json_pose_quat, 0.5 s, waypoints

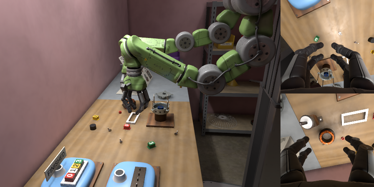R 618 -115 136, -2 0 -100, 10 99 0, 96, tips 19 -56 147, 18 56 147, -18 55 147, -18 -56 147. L 472 232 175, 0 0 -100, 97 -24 0, 20, tips 18 18 147, 18 -18 146, -18 -18 146, -18 18 146. Base. Camera 214 987 563, 28 -89 -37, -96 -28 -4
{"right": {"position": [0.618, -0.115, 0.136], "rotation": [0.008, -0.052, -0.999, 0.000], "gripper": 0.096, "thumb": [0.019, -0.056, 0.147], "index": [0.018, 0.056, 0.147], "middle": [-0.018, 0.055, 0.147], "ring": [-0.018, -0.056, 0.147]}, "left": {"position": [0.472, 0.232, 0.175], "rotation": [0.001, -0.787, -0.617, 0.000], "gripper": 0.020, "thumb": [0.018, 0.018, 0.147], "index": [0.018, -0.018, 0.146], "middle": [-0.018, -0.018, 0.146], "ring": [-0.018, 0.018, 0.146]}, "base": [0.000, 0.000, 0.000]}

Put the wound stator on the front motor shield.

{"right": {"position": [0.633, -0.119, 0.068], "rotation": [0.000, -0.061, -0.998, 0.001], "middle": [-0.018, 0.056, 0.146], "ring": [-0.018, -0.056, 0.146]}, "left": {"position": [0.471, 0.232, 0.175], "gripper": 0.019, "index": [0.018, -0.017, 0.146], "middle": [-0.018, -0.019, 0.146]}}
